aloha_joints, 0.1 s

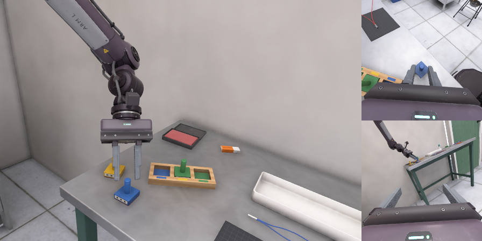R joints 2 66 -57 113 -1 35 -133, 340 -68 796, 28 96 -7, 92 -29 -27, 110. L joints 120 33 131 85 72 11 -58, 472 498 853, 52 -40 -76, -62 -79 0, 32. Torso joints 652. Camera 774 227 1176, -51 76 -41, 79 60 12
[2.100, 0.583, 2.289, 1.481, 1.257, 0.197, -1.014, 0.29, 0.034, 1.157, -0.987, 1.972, -0.020, 0.603, -2.316, 1.00, 0.652]

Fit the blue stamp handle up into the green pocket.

[2.068, 0.583, 2.325, 1.467, 1.237, 0.176, -1.011, 0.29, 0.033, 1.158, -0.987, 1.972, -0.020, 0.603, -2.317, 1.00, 0.652]
